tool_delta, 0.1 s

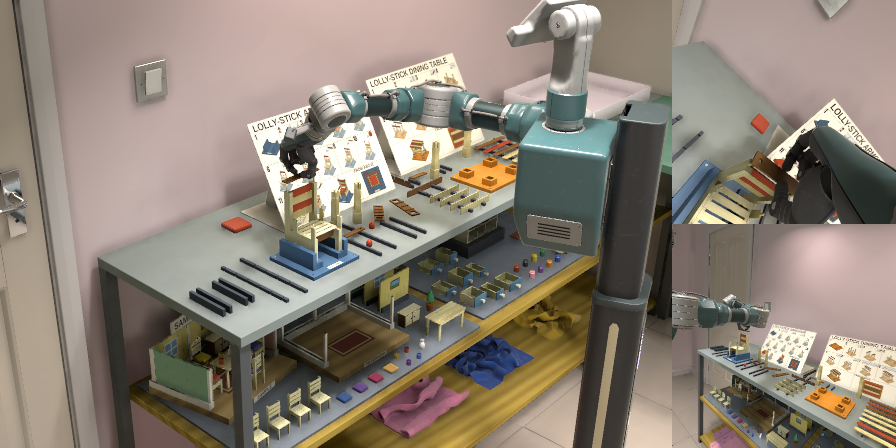R -76 842 2000, 10 99 13, -72 -2 70, 6, tips 18 32 107, 18 60 109, 6 44 65, -10 42 58, -22 41 52. Base. Camera 1037, 0 43 90, 100 -1 0

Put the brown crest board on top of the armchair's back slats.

R500500506500502501494t500504498i501494497m500500500r500500500l501499501 B500500500
